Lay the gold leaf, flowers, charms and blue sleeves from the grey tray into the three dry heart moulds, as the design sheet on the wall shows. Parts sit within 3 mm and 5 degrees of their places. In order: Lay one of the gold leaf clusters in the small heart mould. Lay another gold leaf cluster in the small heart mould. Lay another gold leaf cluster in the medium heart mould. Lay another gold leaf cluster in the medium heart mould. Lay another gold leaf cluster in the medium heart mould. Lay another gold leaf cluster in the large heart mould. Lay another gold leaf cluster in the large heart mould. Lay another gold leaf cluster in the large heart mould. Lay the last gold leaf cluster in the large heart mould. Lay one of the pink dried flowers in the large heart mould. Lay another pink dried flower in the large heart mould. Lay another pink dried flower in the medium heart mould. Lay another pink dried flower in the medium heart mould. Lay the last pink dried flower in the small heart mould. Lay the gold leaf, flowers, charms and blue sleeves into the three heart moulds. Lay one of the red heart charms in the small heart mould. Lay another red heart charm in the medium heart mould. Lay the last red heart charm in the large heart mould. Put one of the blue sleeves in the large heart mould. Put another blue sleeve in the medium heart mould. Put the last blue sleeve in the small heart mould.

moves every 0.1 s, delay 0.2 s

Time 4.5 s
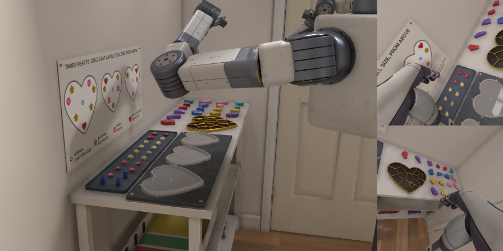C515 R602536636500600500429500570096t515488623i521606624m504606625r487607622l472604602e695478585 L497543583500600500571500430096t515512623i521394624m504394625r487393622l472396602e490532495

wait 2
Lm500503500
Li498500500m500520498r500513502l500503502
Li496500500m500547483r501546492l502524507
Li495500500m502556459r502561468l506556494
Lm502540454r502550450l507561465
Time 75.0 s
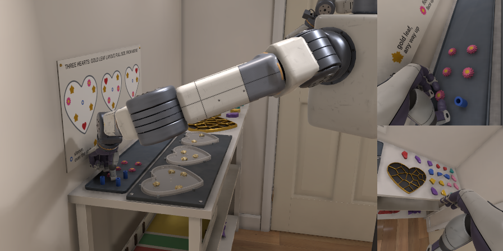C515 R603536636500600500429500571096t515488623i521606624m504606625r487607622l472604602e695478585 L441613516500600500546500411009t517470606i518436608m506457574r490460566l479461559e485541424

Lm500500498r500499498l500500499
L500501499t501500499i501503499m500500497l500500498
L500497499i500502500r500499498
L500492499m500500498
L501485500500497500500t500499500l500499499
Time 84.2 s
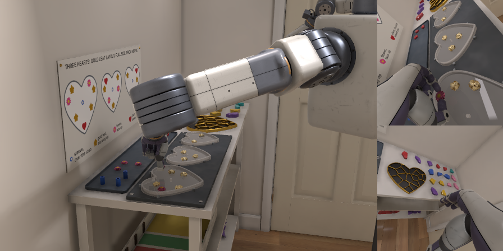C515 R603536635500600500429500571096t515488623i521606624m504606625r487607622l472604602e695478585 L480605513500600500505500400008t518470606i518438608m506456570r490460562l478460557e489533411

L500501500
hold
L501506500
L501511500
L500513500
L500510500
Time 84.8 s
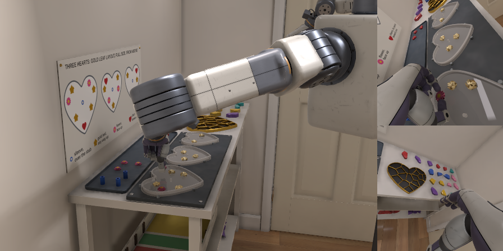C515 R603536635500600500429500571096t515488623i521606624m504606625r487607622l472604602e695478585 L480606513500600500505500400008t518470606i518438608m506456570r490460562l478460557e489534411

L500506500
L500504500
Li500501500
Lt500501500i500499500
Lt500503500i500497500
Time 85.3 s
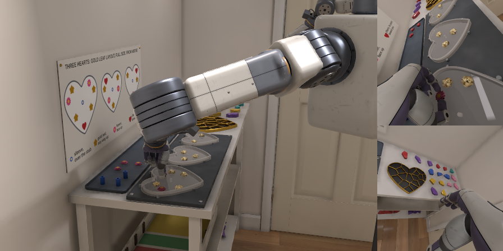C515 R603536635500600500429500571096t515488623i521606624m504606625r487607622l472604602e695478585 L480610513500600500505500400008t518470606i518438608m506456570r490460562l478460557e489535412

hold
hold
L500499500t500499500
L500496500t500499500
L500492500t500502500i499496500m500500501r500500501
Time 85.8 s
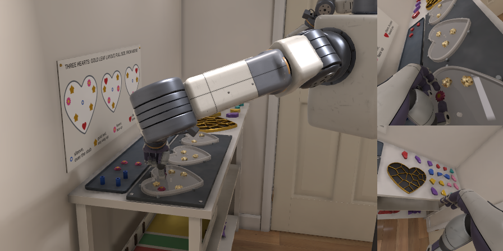C515 R603536635500600500429500571096t515488623i521606624m504606625r487607622l472604602e695478585 L480611513500600500505500400012t518473606i518435608m506456570r490460562l478460557e489535412

L498487501m500500502r500500502l500500502e499493499
L494483503m500500503e498492501
L482484508500499500500r500500502
L471488513500498500500m500500502r500500502l501500501
L461493518500497500500
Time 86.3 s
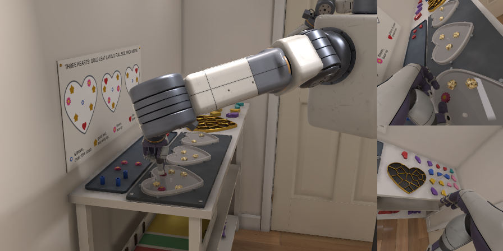C515 R603536635500600500429500571096t515488623i521606624m504606625r487607622l472604602e695478585 L479605514500600500505500400016t518475606i517431608m506456572r490460564l478461558e489533412

L456497520
L454501521500498500500l500500501
L456503520500497501500
L461505518500497501500
L468507514500497501500
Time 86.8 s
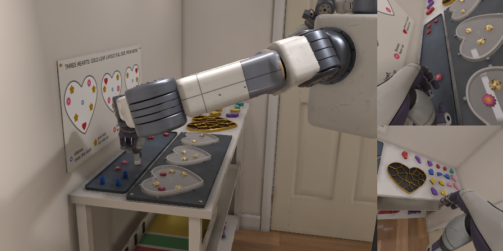C515 R602536635500600500429500571096t515488623i521606624m504606625r487607622l472604602e695478585 L459602522501600500509500400016t518475607i517431608m506456574r490460566l479461559e485537422

L477509510
L486508506e497502513
L493505503500499500500
hold
hold
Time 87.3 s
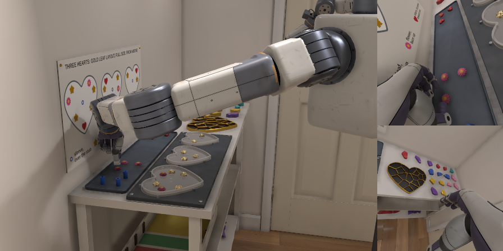C515 R602536636500600500429500571096t515488623i521606624m504606625r487607622l472604602e695478585 L444606529500600500512500401016t518475607i517431608m506456574r490460566l479461560e482541434

hold
L500507499
L500514499500500501500
L500515500
L500513500
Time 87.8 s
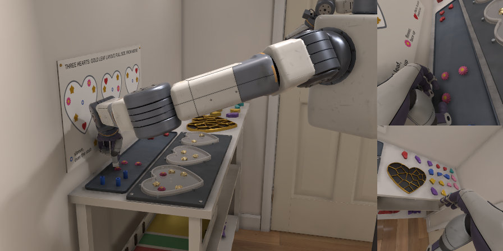C515 R603536635500600500429500571096t515488623i521606624m504606625r487607622l472604602e695478585 L444608529500600500513500401016t518475607i517431608m506456574r490460566l479461560e482541435

L500510500
L500506500
hold
hold
L500501500t500495500i501505500
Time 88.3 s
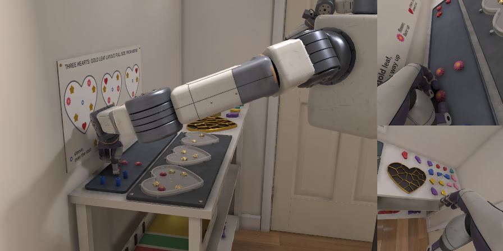C515 R603536635500600500429500571096t515488623i521606624m504606625r487607622l472604602e695478585 L444613529500600500513500401016t518475607i517431607m506456574r490460566l479461560e483544436

hold
hold
Lt500498500i500505501
hold
Lt500498500i500505500
Lt500501499i500501499m500500499r500500499l500500499
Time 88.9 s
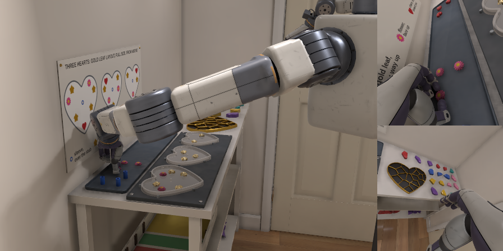C515 R603536635500600500429500571096t515488623i521606624m504606625r487607622l472604602e695478585 L444613529500600500513500401009t518470607i518437608m506456574r490460566l479461560e483544436

Lm500500498r500500498l500500498
L500501499m500500497r500500497
L500497500t500498500i500502500l501500498
L500492500
L501484501500503500500m500500499
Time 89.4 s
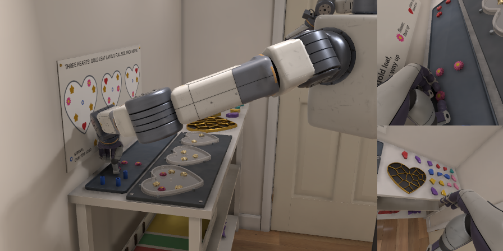C515 R603536635500600500429500571096t515488623i521606624m504606625r487607622l472604602e695478585 L444613529500600500513500401010t517471606i518437607m506456572r490460564l478461558e483544436

L504480501500507500500
L513479504500511500500
L523481506500515500500
L532487507500518500500
L539493509500518499500
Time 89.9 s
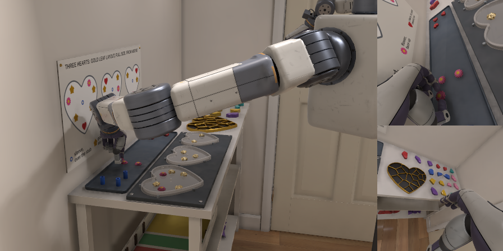C515 R602536635500600500429500571096t515488623i521606624m504606625r487607622l472604602e695478585 L446606530499600500504500400008t517470607i518438608m506456570r490460563l479461557e482541435

L544498510500518499500e499500504
L545500511500518500500
L544500510500518500500
L544500510500518499500
L545500511500518499500
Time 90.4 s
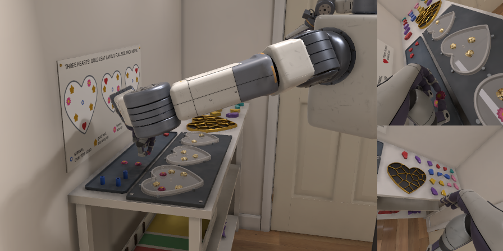C515 R603536635500600500429500571096t515488623i521606624m504606625r487607622l472604602e695478585 L469602535499600500469500405008t517470607i518438608m506456570r490460563l479461557e482541436

L545500510500519500500
L543501510500519500500
L540503509500518500500e499503519
L535505508499518499500e500504519
L528505507500517499500
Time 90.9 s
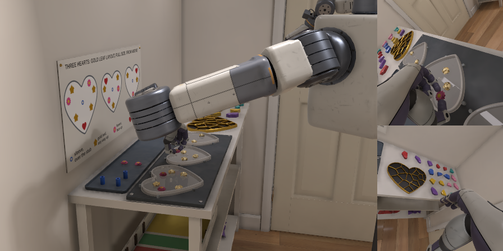C515 R603536635500600500429500571096t515488623i521606624m504606625r487607622l472604602e695478585 L492602541499600501439500421008t517470607i518438608m506456570r490460563l479461557e482544442

L520506505500514499500
L513506503500510500500
L507503501500505500500
L502501500
hold
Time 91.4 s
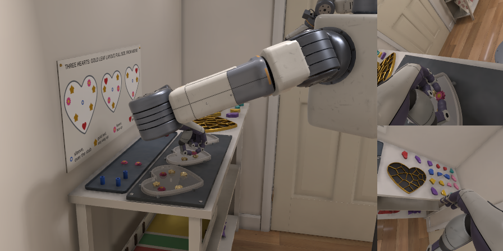C515 R603536636500600500429500571096t515488623i521606624m504606625r487607622l472604602e695478585 L504605544500600500421500439008t517470607i518438608m506456570r490460563l479461557e482547450

hold
L501506500
L501511500
L501513500
L500510500500501500500
L500507500
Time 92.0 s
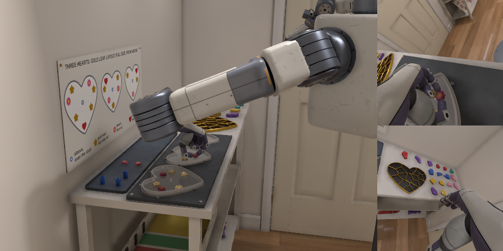C515 R603536635500600500429500571096t515488623i521606624m504606625r487607622l472604602e695478585 L504607543500600500421500439008t517470607i518438608m506456570r490460563l479461557e483548451

hold
L500501500t500499500i500501500
Lt500501500i500499500
Lt500503501i500497500
Lt500503500
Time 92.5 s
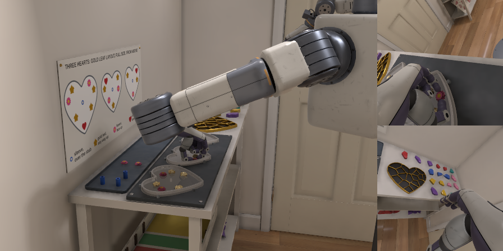C515 R603536635500600500429500571096t515488623i521606624m504606625r487607622l472604602e695478585 L504610544500600500420500440008t517470607i518438608m506456570r490460563l479461557e483550451

hold
Lt500499499
L500496500
L499491500500499500500t499502500i499497500
L497486500500497500500i499496500m500500502r500500501l500500501
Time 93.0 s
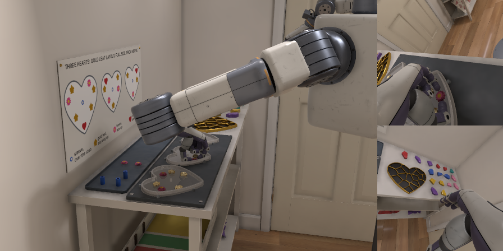C515 R603536635500600500429500571096t515488623i521606624m504606625r487607622l472604602e695478585 L504610543500600500420500440012t517473607i518435608m506456570r490460563l479461557e483550451

L494485499500494500500t500502500m500500503r500500502l500500502
L486485499500490500500m500500503
L477488498500485500500m500500502r500500502
L468493498500483500500
L463497497500483500500l500500501e498492489
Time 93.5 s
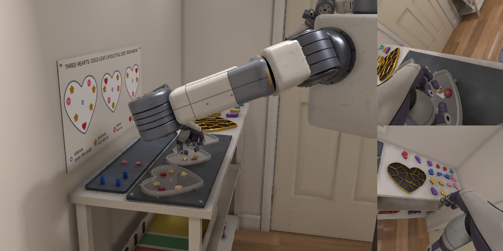C515 R603536636500600500429500571096t515488623i521606624m504606625r487607622l472604602e695478585 L500603543500600500428500431016t517475607i517431608m506456573r490460565l479461559e482547449

L460499498500483500500e498492491
L459500497500483500500
L459501497500483500500
L460501497500483500500
L461502497500482500500
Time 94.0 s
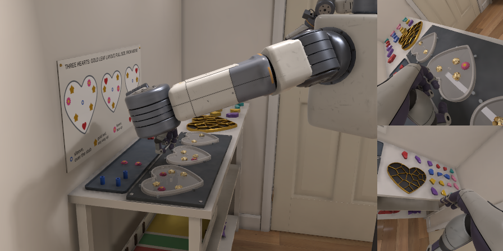C515 R603536635500600500429500571096t515488623i521606624m504606625r487607622l472604602e695478585 L480602542500600500453500412016t517474606i517431608m506457574r490460566l479461560e482543443

L465504498500482501500
L471507498500483501500
L477508499500484500500
L484508499500487500500
L490506499500490501500
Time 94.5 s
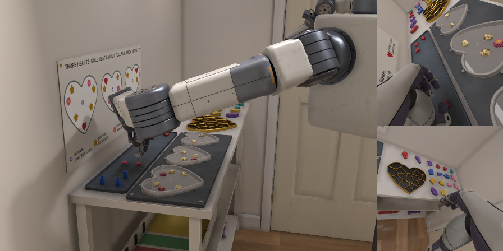C515 R603536635500600500429500571096t515488623i521606624m504606625r487607622l472604602e695478585 L461604540500600500483500401016t517474606i517431608m506457574r490460566l479461560e482543441

L495503499
hold
hold
L501507501500495500500
L502514500500491500500
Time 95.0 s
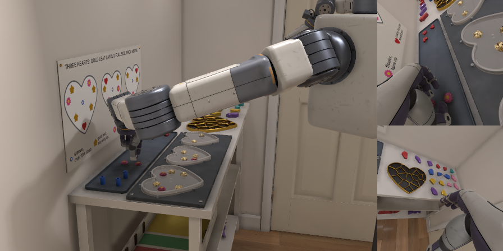C515 R603536635500600500429500571096t515488623i521606624m504606625r487607622l472604602e695478585 L458606540500600500495500400016t517474606i517431608m506457574r490460566l479461560e482543441

L503516500500493500500e501502499
L501513500e501501499
L500509500500499500500
L501507499
L500503500
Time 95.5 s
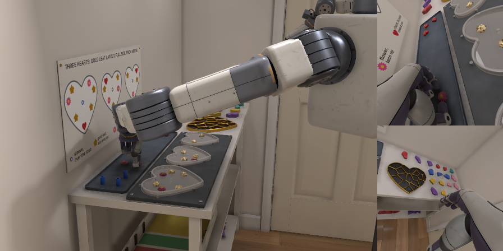C515 R603536635500600500429500571096t515488623i521606624m504606625r487607622l472604602e695478585 L458612540500600500504500400016t517474606i517431608m506457574r490460566l479461560e482544441

Li500501500
hold
Lt500495500i500505500
hold
hold
Li500505500
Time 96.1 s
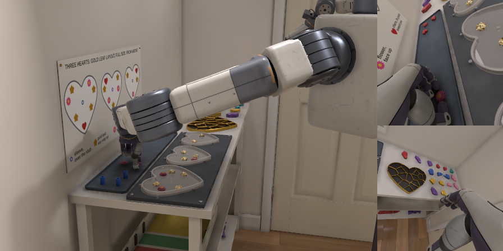C515 R603536636500600500429500571096t515488623i521606624m504606625r487607622l472604602e695478585 L458613540500600500504500400013t517472607i517433608m506457574r490460566l479461560e482545441

hold
Lt500499500i500505500
Lt500501499i500501499l500500499
Lm500500498r500500498l500500498
Lt500499499i500502499
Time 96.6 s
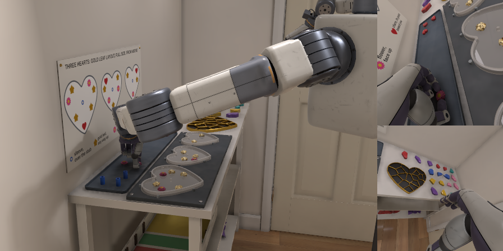C515 R603536636500600500429500571096t515488623i521606624m504606625r487607622l472604602e695478585 L458613540500600500504500400008t517470607i518437608m506457574r490460566l479461560e482545441

L500497500t501498500i500502500m500500497r500500497l501500498
L500492500
L501485501500498500500
L504480502500495500500r500499499
L513478507500489500500
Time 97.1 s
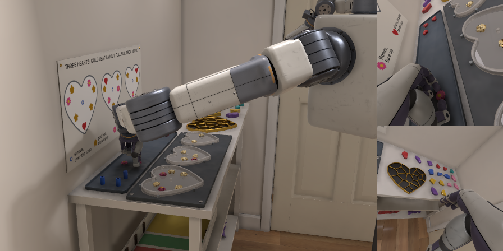C515 R602536635500600500429500570096t515488623i521606624m504606625r487607622l472604602e695478585 L458611540500600500505500400008t518470606i518438608m506457571r490460563l479461557e482544440

L523479513500484500500
L535487519500482500500
L542494523500482500500
L545498524500482500500
L544499525500481500500
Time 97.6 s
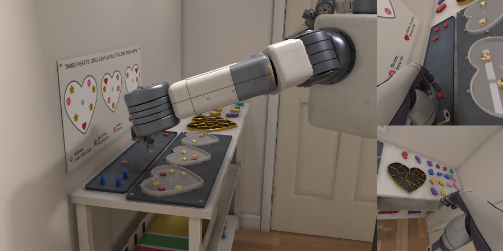C515 R603536635500600500429500571096t515488623i521606624m504606625r487607622l472604602e695478585 L470602546500600500528500404008t518470607i518438608m506457571r490459562l479461557e481542440

L544501525500481500500e505517535
L544502524500481500500e507517539
L538504520500481500500
L532506517500482500500
L523507512500485500500
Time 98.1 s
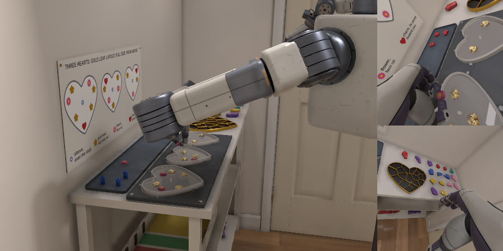C515 R603536635500600500429500571096t515488623i521606624m504606625r487607622l472604602e695478585 L493602559500600500559500419008t518470607i518438608m506457571r490459562l479461557e483550456

L515506508500490500500
L507504503500495500500
hold
L500500500
hold
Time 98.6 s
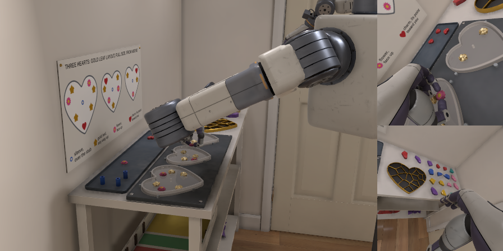C515 R603536636500600500429500571096t515488623i521606624m504606625r487607622l472604602e695478585 L502605563500600500574500432008t518470607i518438608m506457571r490459562l479461557e488557468

L500501500
L500506500
L500511500
L500512501
L500510500
L500507500
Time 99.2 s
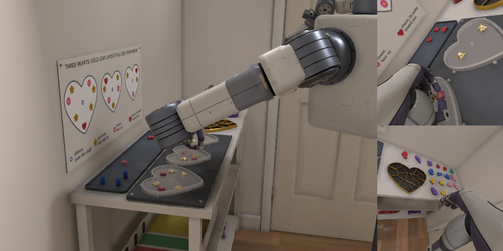C515 R603536635500600500429500571096t515488623i521606624m504606625r487607622l472604602e695478585 L502608564500600500573500432008t518470607i518438608m506457571r490459562l479461557e489558468

L500504500t499499499
L500501500500499500500t499500500i500501500
Lt500501500i500499500
Lt501503501i500497500
hold
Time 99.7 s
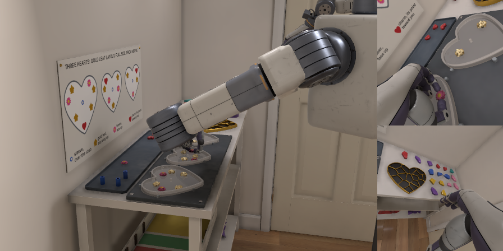C515 R603536635500600500429500571096t515488623i521606624m504606625r487607622l472604602e695478585 L502611564500600500574500433008t517470607i518437608m506457571r490459562l479461557e490559468

Lt500502500
L500499500t500500499m500500501r500500501l500500501
L500496500
L499491500500501500500t499502500i499497500m500500502r500500502l500500502
L497485499500503500500m500500502r500500502e494489498
L492483497500507500500t499502500m500500502
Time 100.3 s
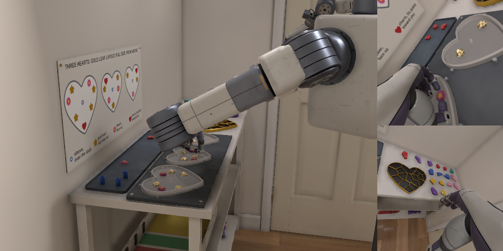C515 R603536635500600500429500571096t515488623i521606624m504606625r487607622l472604602e695478585 L502610564500600500574500433012t518472606i518435608m506457571r490459563l479461558e490559468

L480485493500512500500m500500502r500501502
L469489489500516500500l500500501
L460494485500518500500
L456498483500519500500
L454499483500519500500
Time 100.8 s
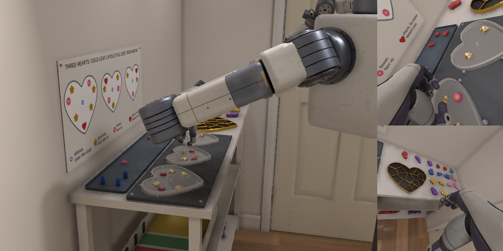C515 R603536636500600500429500571096t515488623i521606624m504606625r487607622l472604602e695478585 L494603561500600500562500421016t517475606i517432608m506457574r490460566l479461559e485552461

L454499483500519500500
L453500483500519500500
L454501483500519500500
L454501484501519500500
L457503484501519500500
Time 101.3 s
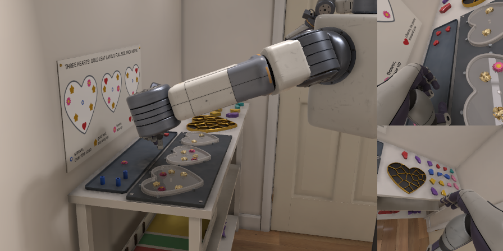C515 R603536635500600500429500571096t515488623i521606624m504606625r487607622l472604602e695478585 L470602552500600499531499405016t517475606i517432608m506457574r490460566l479461560e481544447

L463506486500519500500
L471508489499519500500
L479509492500516500500
L487508495500512500500
L494505498
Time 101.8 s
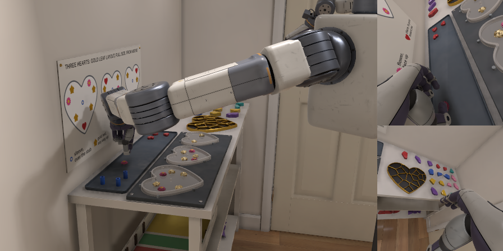C515 R602536635500600500429500571096t515488623i521606624m504606625r487607622l472604602e695478585 L449604544500600500498500400016t517475606i517432608m506457574r490460566l479461560e481543448

L498501500500502501500
Le498495500
L500500500500500500500
hold
hold
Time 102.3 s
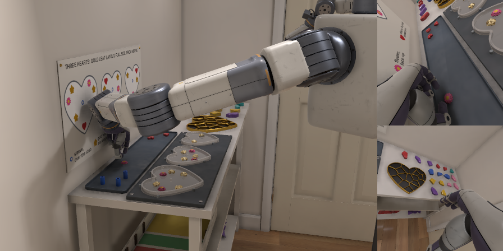C515 R603536635500600500429500571096t515488623i521606624m504606625r487607622l472604602e695478585 L446606543500600500487500401016t517475606i517432608m506457574r490460566l479461560e481544451

L501507499
L502513499
L502516499
L501513500
L501509500
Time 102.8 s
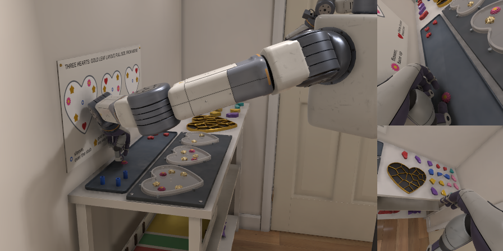C515 R603536635500600500429500571096t515488623i521606624m504606625r487607622l472604602e695478585 L446609543500600500487500401016t517475606i517432608m506457574r490460566l479461560e481545451

L501506500
hold
L500501500
Lt501495500i501505500
hold
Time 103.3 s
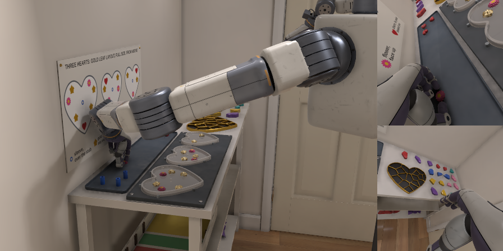C515 R603536635500600500429500571096t515488623i521606624m504606625r487607622l472604602e695478585 L447613543500600500487500401016t517475606i517432608m506457574r490460566l479461560e482547452

Lt500496500
Lt500498500i500505500
hold
Lt500502500i500501500
Lt500501499m500500498r500499498l500500499
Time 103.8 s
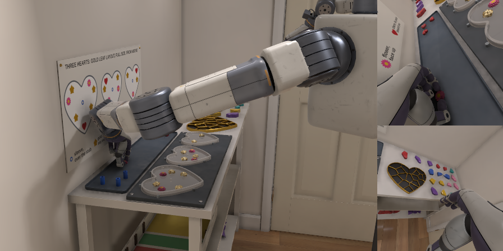C515 R603536635500600500429500571096t515488623i521606624m504606625r487607622l472604602e695478585 L447613543500600500487500401008t517470607i518437608m506457574r490460566l479461560e482547452

L500497499t500499499i500502499m500500497l500500498
L500491500r500500497
L502482502500502500500m500500498r500500498l500500498
L507477505500504500500
L518477514500507500500
L530481523500509500500
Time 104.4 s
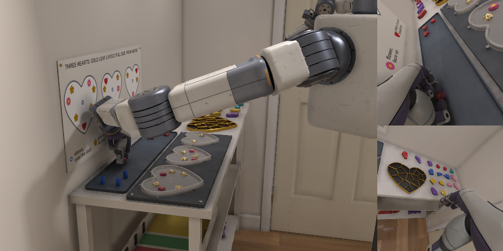C515 R602536635500600500429500570096t515488623i521606624m504606625r487607622l472604602e695478585 L447610543500600500486500401008t518470606i518438607m506457571r490460563l478461558e482545451

L540490530500510500500
L545496533500511500500e501500521
L547500534500511499500e502501525
L547500534500511499500e504502527
L547500534500510500500e506504529
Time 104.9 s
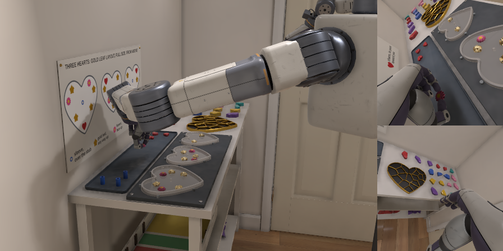C515 R603536635500600500429500571096t515488623i521606624m504606625r487607622l472604602e695478585 L463602555500600500471500404008t518470606i518438607m506457571r490459563l478461557e481544457

L546499534501510500500e507503531
L547500534500510500500
L546500534500510500500
L546500534500511500500
L545501533500511500500
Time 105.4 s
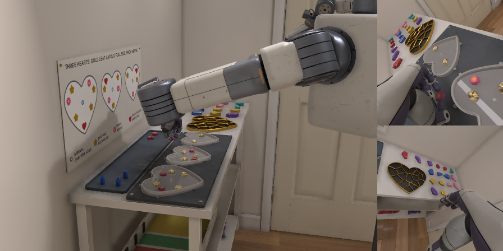C515 R603536635500600500429500571096t515488623i521606624m504606625r487607622l472604602e695477585 L488602573500600500453500412008t518470606i518438607m506457571r490459563l478461557e484545473

L541503530500510500500e517502535
L535505525501510500500e516501531
L526507518501508500500
L517507512500506500500
L508505506
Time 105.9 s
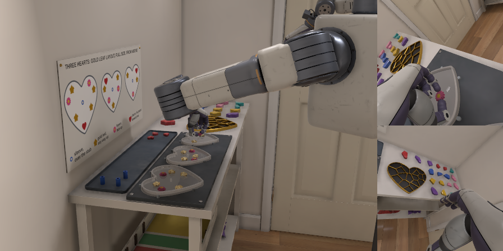C515 R603537636500600500429500571096t515488623i521606624m504606625r487607622l472604602e695478585 L510603589500600500437500423008t518470606i518438607m506457571r490459563l478461557e493547492

hold
hold
hold
L500506499
L501511499
